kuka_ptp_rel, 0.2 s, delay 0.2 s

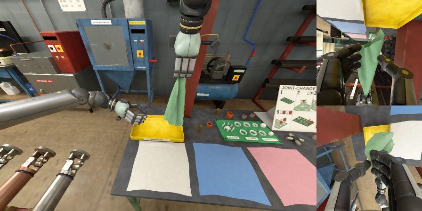R joints 153 6 -123 79 -72 50 -23, 562 -41 409, 29 1 -96, -96 -2 -29, 0, tips 0 -5 142, 23 10 147, 0 11 146, -23 10 147. L joints 100 63 -107 104 -24 44 -23, 549 131 176, 3 -91 -42, 100 3 1, 34, tips 0 27 145, 23 -25 146, 0 -25 146, -23 -25 147. Torso joints 653. Base. Head 6 37. Camera 141 10 562, 79 8 -61, 10 -100 0

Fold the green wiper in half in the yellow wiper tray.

; hold
